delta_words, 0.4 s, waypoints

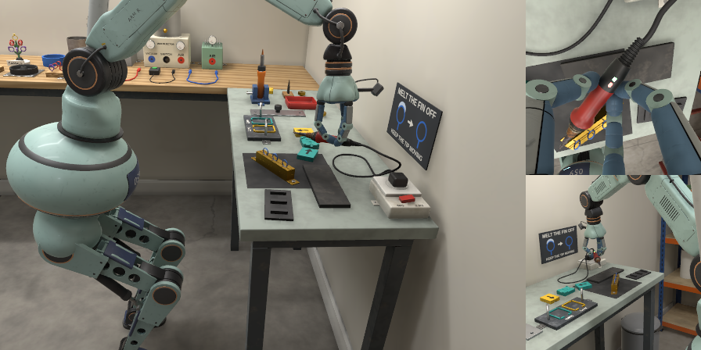R 195 354 889, 9 98 -18, -53 -11 -84, 9, tips 0 -24 146, 4 6 146, -6 5 141. Base. Camera 462, 3 46 89, 100 -6 0

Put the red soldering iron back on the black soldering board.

R left 39 down 16 near 33 tipaway 8 cw 35 tipright 5 open 13t499533480i480472477m524483475 B500500500
